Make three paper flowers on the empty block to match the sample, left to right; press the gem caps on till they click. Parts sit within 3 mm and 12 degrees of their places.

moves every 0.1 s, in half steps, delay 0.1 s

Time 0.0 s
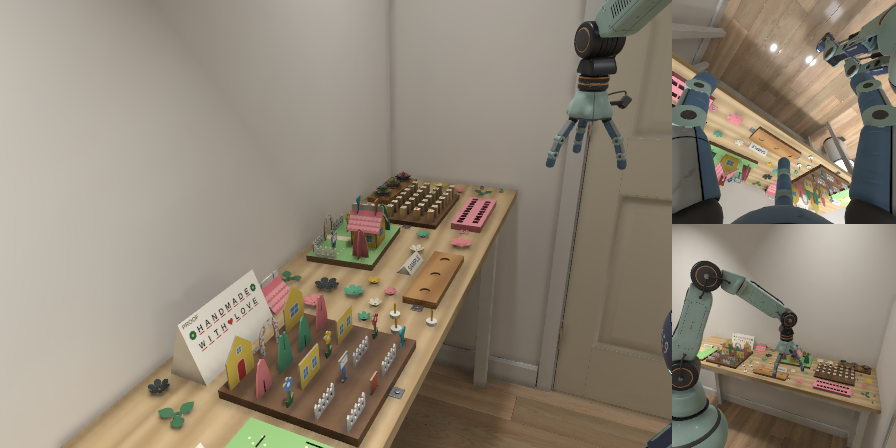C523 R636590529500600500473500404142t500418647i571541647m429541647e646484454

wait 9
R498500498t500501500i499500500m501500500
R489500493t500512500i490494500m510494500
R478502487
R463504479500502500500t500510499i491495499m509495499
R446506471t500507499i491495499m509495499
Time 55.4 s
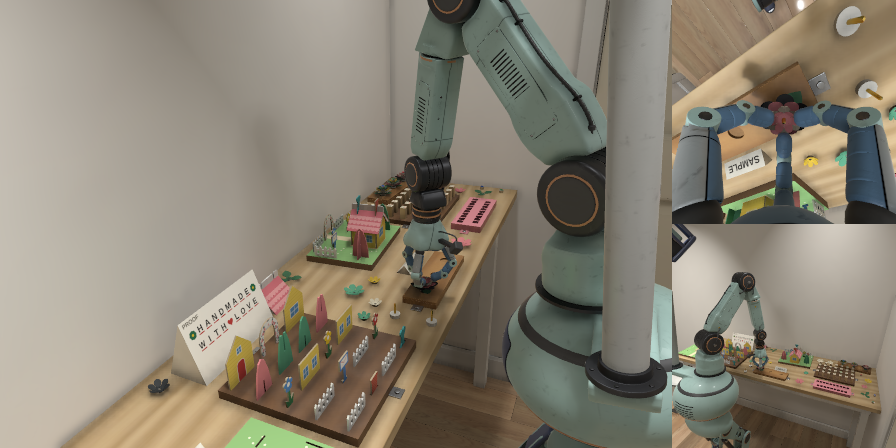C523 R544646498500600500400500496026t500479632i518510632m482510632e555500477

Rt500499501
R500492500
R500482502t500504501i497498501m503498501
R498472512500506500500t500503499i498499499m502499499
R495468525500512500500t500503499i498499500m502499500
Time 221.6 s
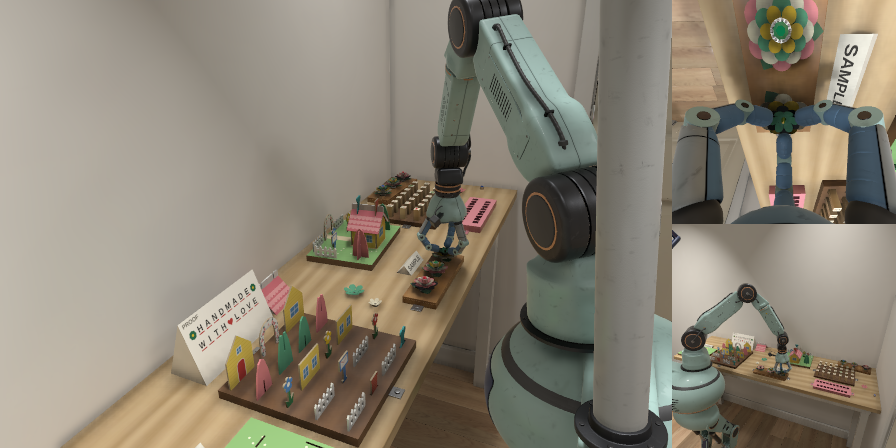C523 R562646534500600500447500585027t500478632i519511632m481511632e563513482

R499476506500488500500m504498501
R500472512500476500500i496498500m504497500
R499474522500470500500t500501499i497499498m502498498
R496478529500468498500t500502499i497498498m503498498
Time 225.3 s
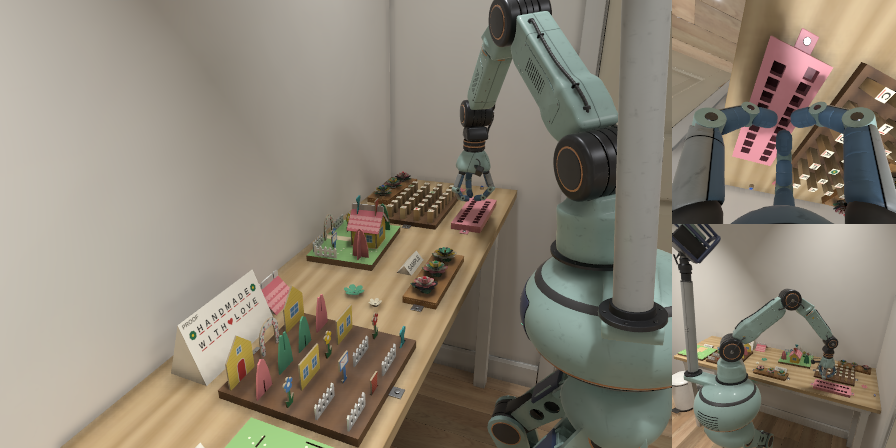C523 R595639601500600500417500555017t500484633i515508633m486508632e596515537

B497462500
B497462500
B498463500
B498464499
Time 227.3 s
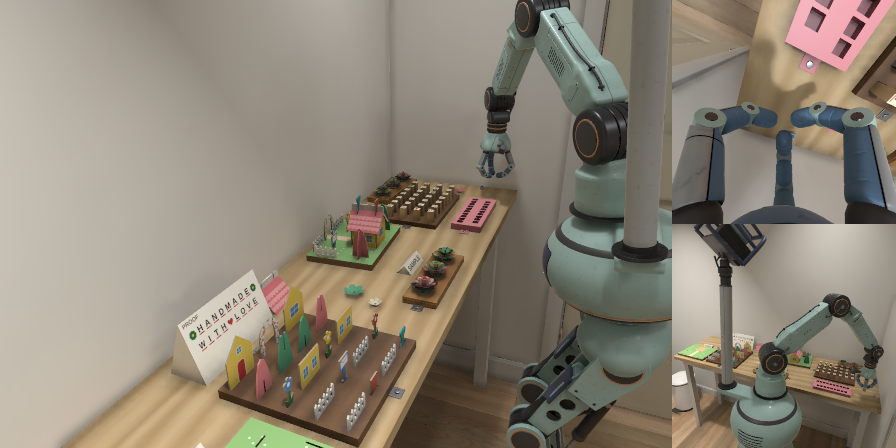C523 R624639648500600500417500556017t500484633i515508633m486508632e626515586

hold
hold
hold
hold
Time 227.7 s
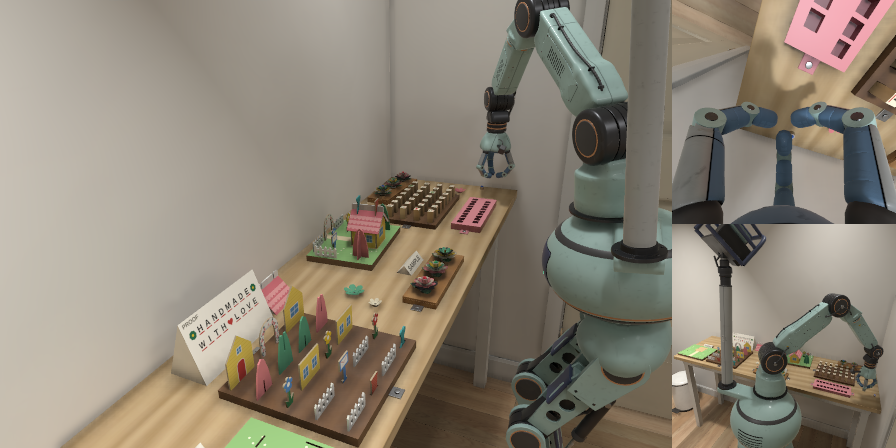C523 R623639648500600500417500556017t500484633i515508633m486508632e626515586

hold
R497500510504490498500
R497502521507478495500
R495504525507470495500
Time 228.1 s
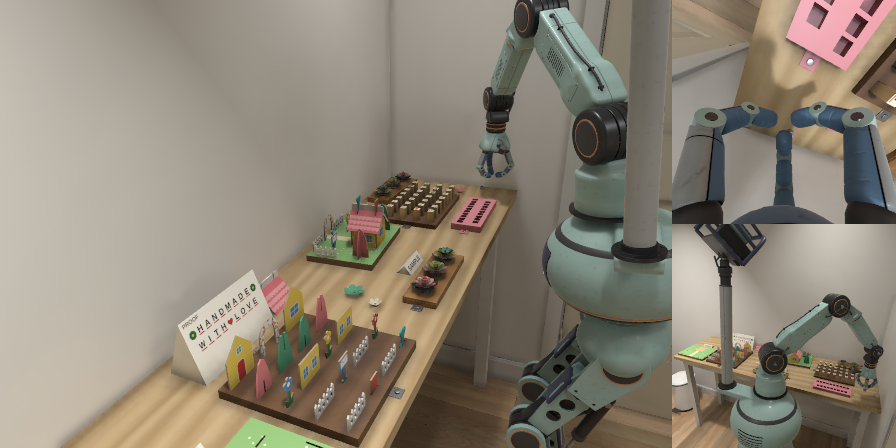C523 R623639650502600503413500549017t500484633i515508633m486508632e625516586

R493506527509468495500
R494508529509468493500
R496510529509468491500
R496512529509466491500
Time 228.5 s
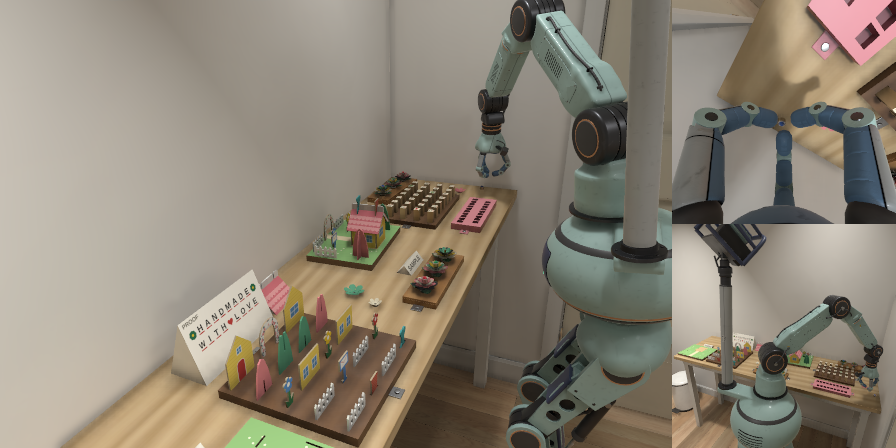C523 R622641656505600509404502529017t500484633i515508633m486508632e624517587

R494510529509466491500
R493512527509468491500
R495512525509470491500
R495510525509472491500
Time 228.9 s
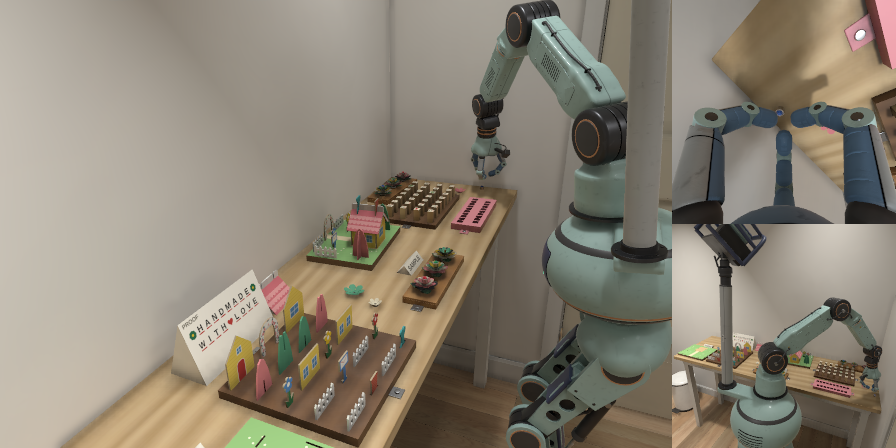C523 R621643662509598516400508505017t500484633i515508633m486508632e622521589

R497508523507476491500
R498506512503486494500
hold
hold
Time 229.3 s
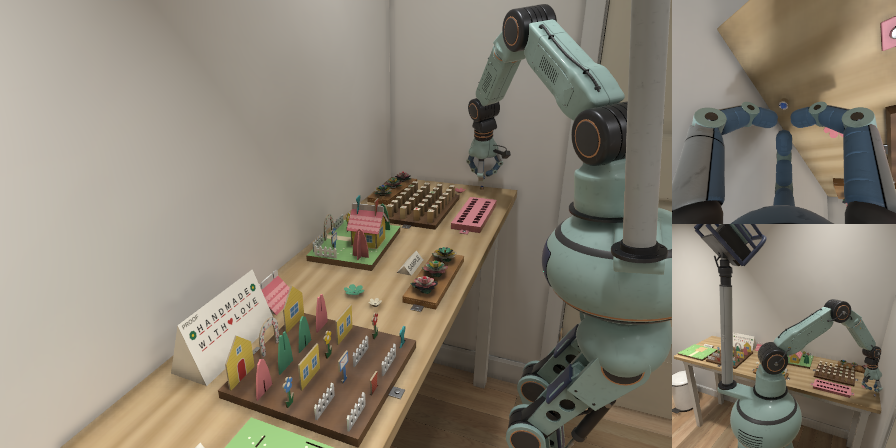C523 R621645666511597521401513491017t500484633i515508633m486508632e621523590

hold
R503508508500502500500
R504516514500506502500
R504528516502508502500
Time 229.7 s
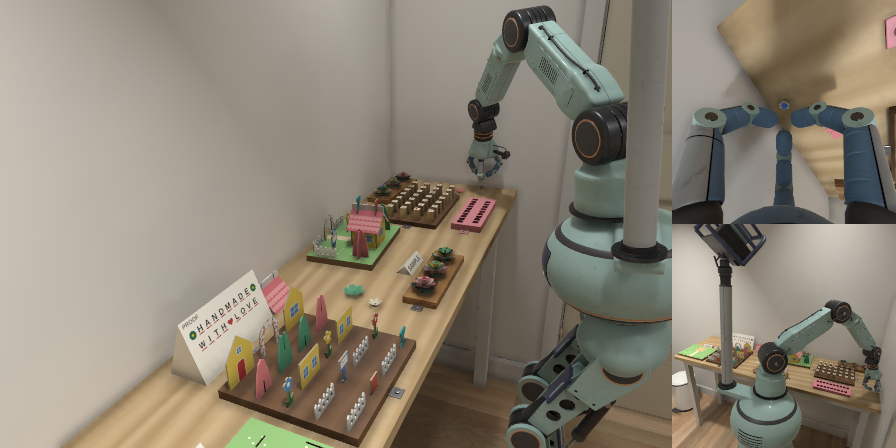C523 R621646667511597521401513492017t500484633i515508633m486508632e621524591

R504538514502510502500
R501534508
R500528502
R500520500
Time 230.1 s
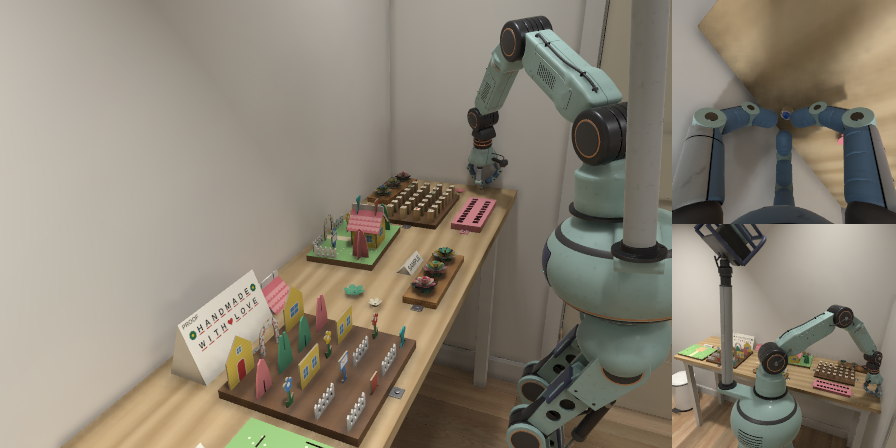C523 R621653669511597521401512497017t500484633i515508633m486508632e621530594

R500514500t500505500i495498500m504498501
R500508500
R500504500t500505500i495497500m504497500
Rt500505500i495497500m505497500
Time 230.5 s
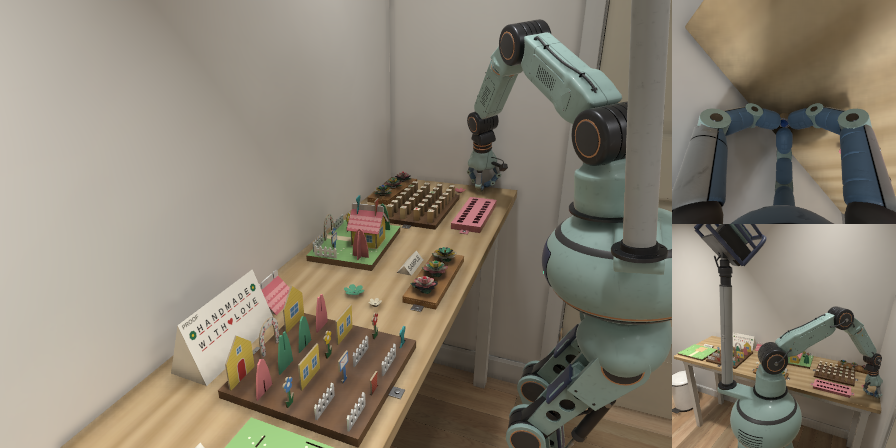C523 R621656669511597522401512497010t500488633i511507633m489507633e621532595

Rt500500499i499499499m501499499
Rt500502498i497498497m504498497
Rt500503496i496498496m505497495
R500500500m505498496
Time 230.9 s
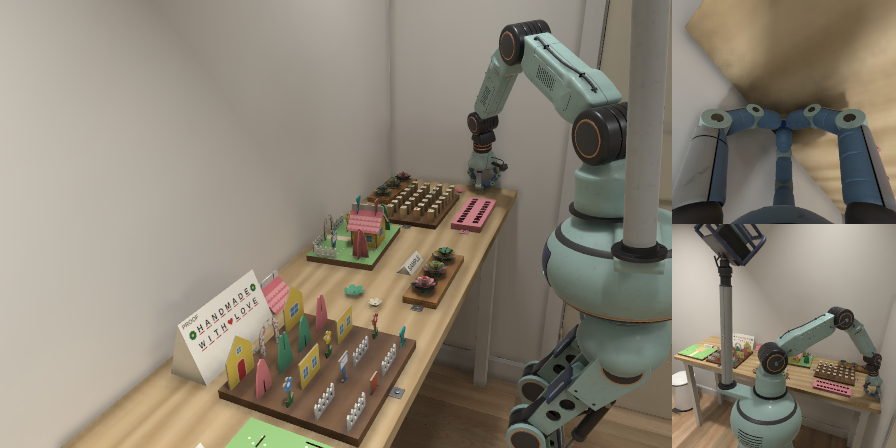C523 R621656669511597522401512497008t500488633i510506633m489506633e621532596

R500490500t500503498
R498480496i496498498
R491478481m504497497
R483480464498500502500
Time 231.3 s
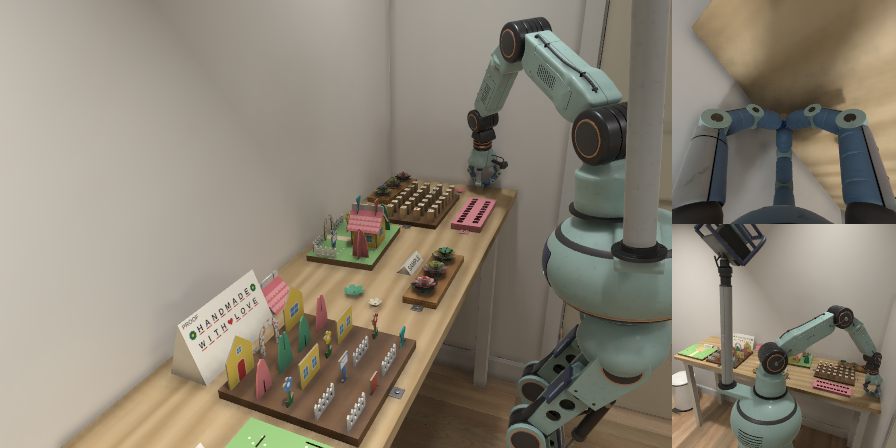C523 R621653668511597522401512497008t500488633i510506633m489507633e621530595

R472480443496500502500
R464480426494500503500
R458482413
R456482407494500501500
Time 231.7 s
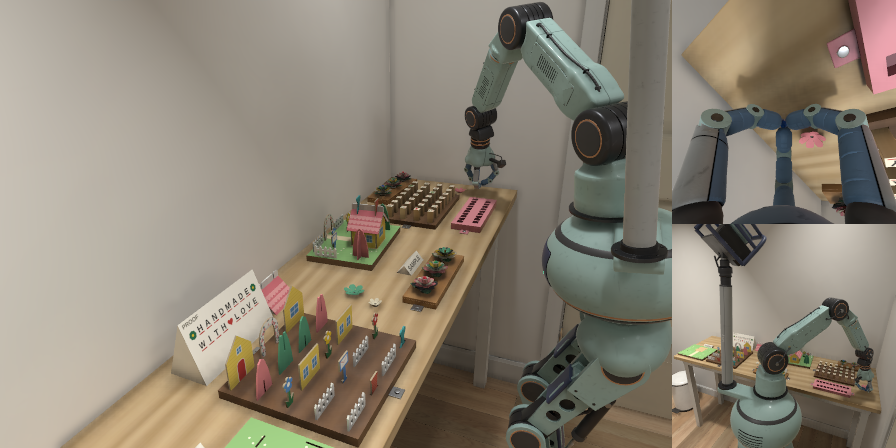C523 R614649655510598520401510497008t500488633i510506633m489506633e618522589

R453482405494500503500
R455484405494500503500
R455486403492500503500
R453486405
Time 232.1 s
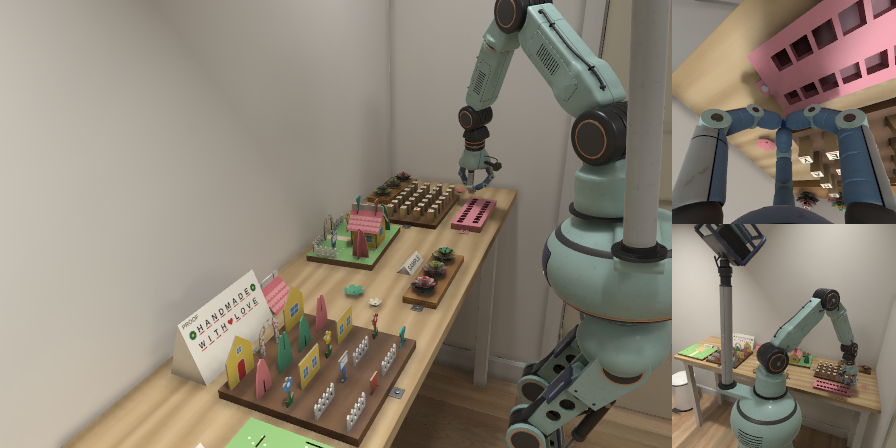C523 R604645634508598517400509497008t500488633i510506633m489506633e612512578

R454488407494500503500
R456488407492500503500
R455488405492500503500
R453490405494500503500
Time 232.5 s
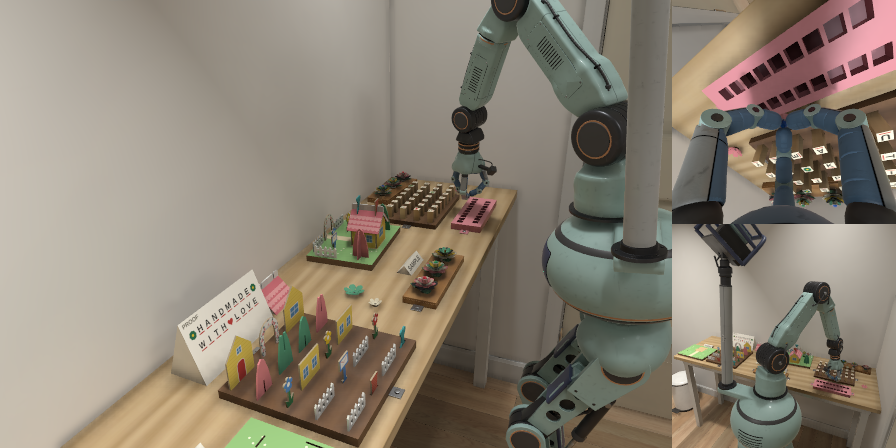C523 R594642613506599513400507496008t500488633i510506633m489506633e607504568

R453490403494500503500
R453490403494500503500
R453492403494500503500
R453494405492500503500
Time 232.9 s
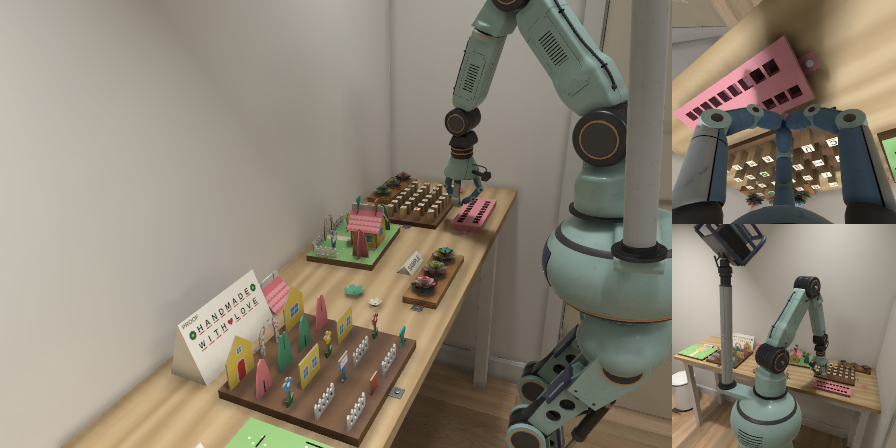C523 R584640592505599510400505496008t500488633i510506633m489506633e602499557

R453494405492498503500
R453494403494500503500
R453496403494500503500
R453498403492500503500
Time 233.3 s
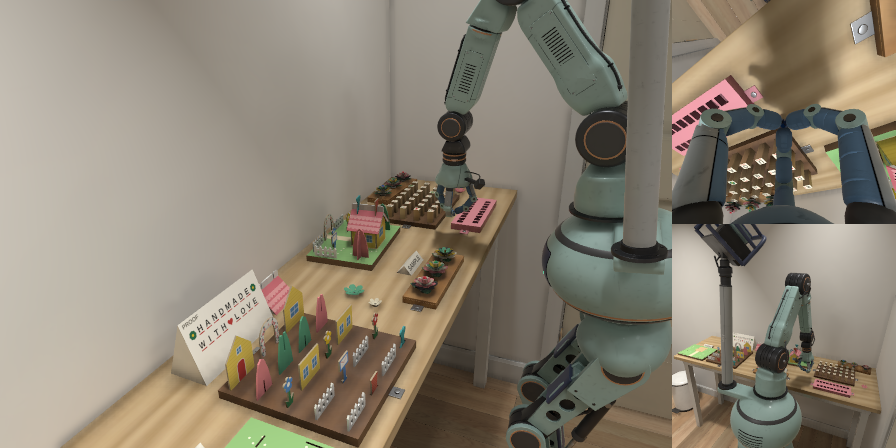C523 R572638568503600506400503496008t500488633i510506633m489506633e597495544

R453500403492500503500
R453502405494500503500
R457502415494500503500
R464504426494500503500
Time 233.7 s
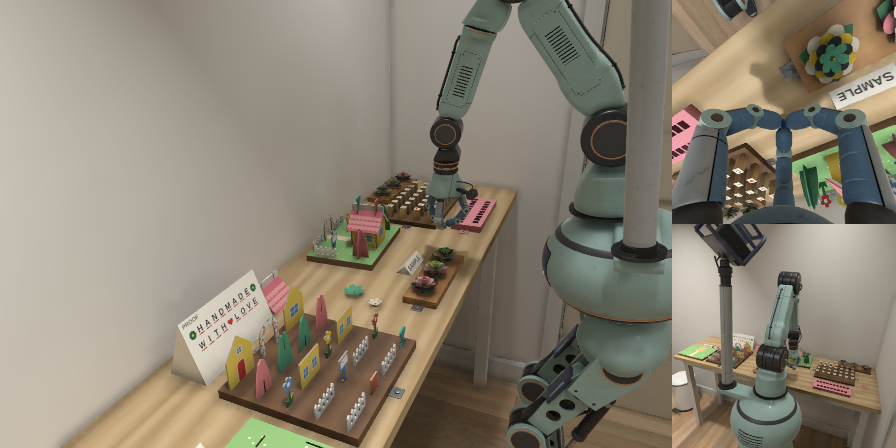C523 R564638550502600503400502496008t500488633i510506633m489506633e594495536

R473504445
R481502464496500502500
R490500483
hold
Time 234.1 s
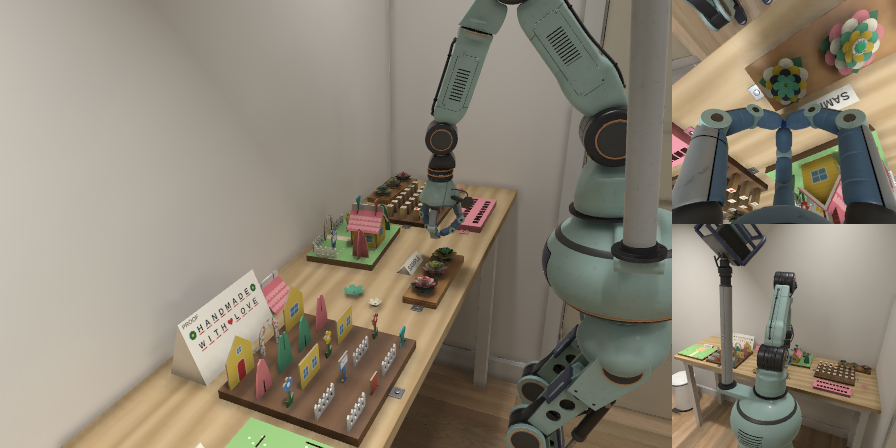C523 R559639540500600501400500495008t500488633i510506633m489506633e591495531

hold
hold
R501502510
R503504522
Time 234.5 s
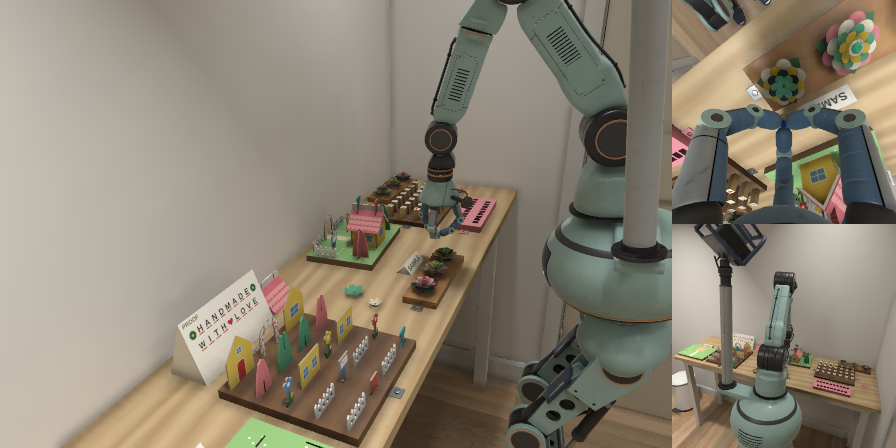C523 R559639540500600500400500496008t500488633i510506633m489506633e591495531

R505510538
R506518550
R510530559
R510540563
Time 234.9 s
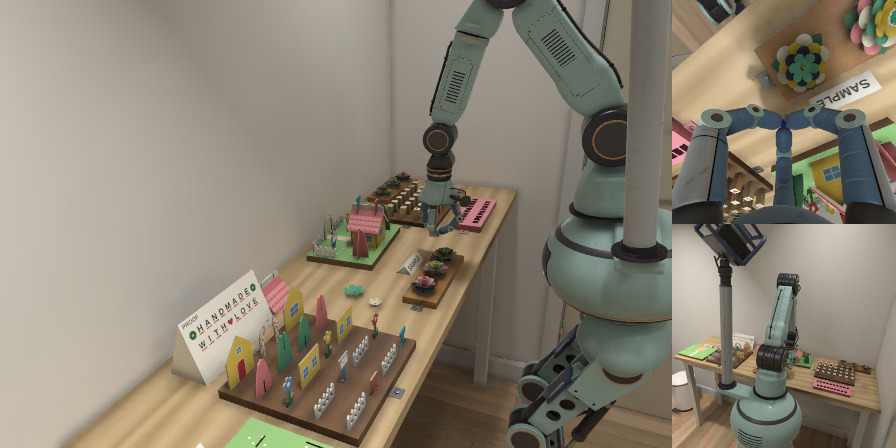C523 R560642549500600500400500496008t500488633i510506633m489506633e590497536

R507542558
R506540544
R504532530
R504522518i496499498m505497496
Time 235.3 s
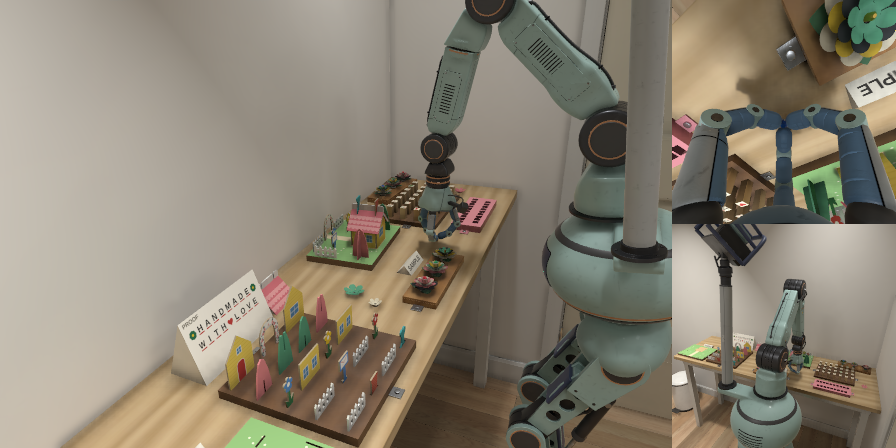C523 R562651560500600500400500496008t500488633i510506633m489506633e585504545

R501510510
hold
hold
hold
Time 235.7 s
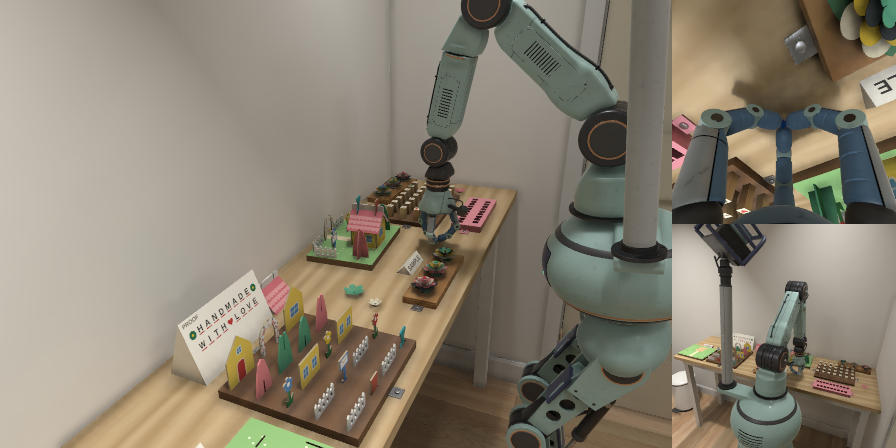C523 R562653562500600500400500496008t500488633i510506633m489506633e584507548

R502504498
R502510498
R500512500
R498510500t500502499i497499499m504498497
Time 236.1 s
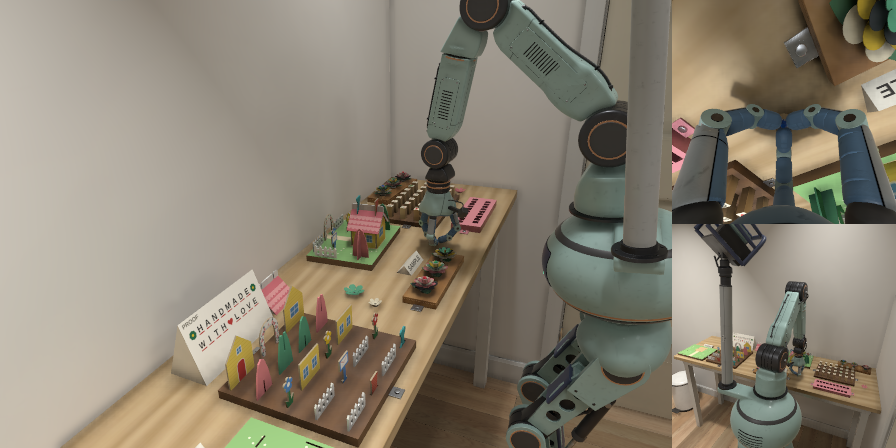C523 R562654561500600500400500496008t500488633i510506633m489506633e583508548

R500508500t500501499i499500499m501499499
Rt500499500i501501500m499501500
Rt500496500i503502500m497502500
Rt500495500i504502500m496502500
